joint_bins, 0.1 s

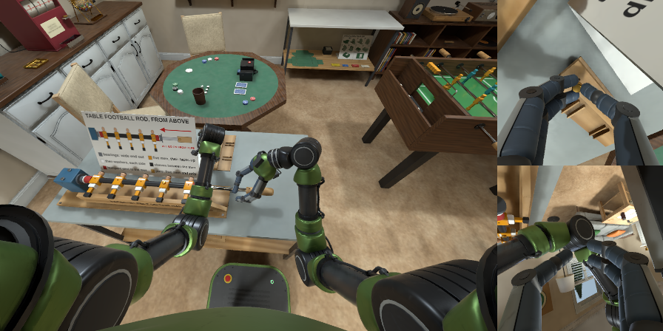R joints -15 10 132 54 -102 -143, 349 50 1036, -55 62 -56, -80 -58 15, 19, tips 0 -19 145, 12 18 146, -12 18 147. L joints -6 20 95 -30 -88 -136, 620 217 840, 0 0 -100, 72 69 0, 1, tips 0 9 145, 12 -11 146, -12 -8 146. Torso joints 548. Base. Camera 106 5 1543, 57 4 -82, 6 -100 0

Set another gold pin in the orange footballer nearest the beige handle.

128 128 128 128 128 128 40 128 128 128 128 128 128 128 128 128 126 124 145 132 119 113 0 128 128 128 128 128 128 128 128 128 128 128 128 128
